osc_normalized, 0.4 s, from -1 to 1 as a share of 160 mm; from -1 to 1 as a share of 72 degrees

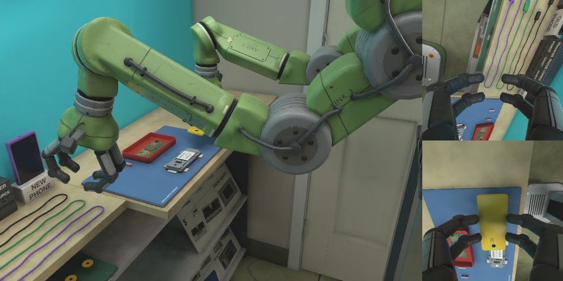R 458 -158 907, 8 1 -100, -100 1 -8, 41, tips 18 -28 131, 18 29 131, -18 29 131, -18 -27 131. L 476 292 977, 32 8 -95, 90 28 32, 25, tips 18 21 131, 18 -21 131, -18 -20 131, -18 21 131. Camera 13 702 1325, 40 -81 -43, -90 -43 -2

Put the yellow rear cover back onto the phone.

[-0.018, 0.454, 0.045, 0.036, -0.076, 0.006, 0.59, 0.000, 0.000, 0.000, 0.000, 0.000, 0.000, 0.000, 0.000, 0.000, 0.000, 0.000, 0.000, 0.000, 0.000, 0.000, 0.000, 0.000, 0.000, 0.60, 0.000, 0.000, 0.000, 0.000, 0.000, 0.000, 0.000, 0.000, 0.000, 0.000, 0.000, 0.000]
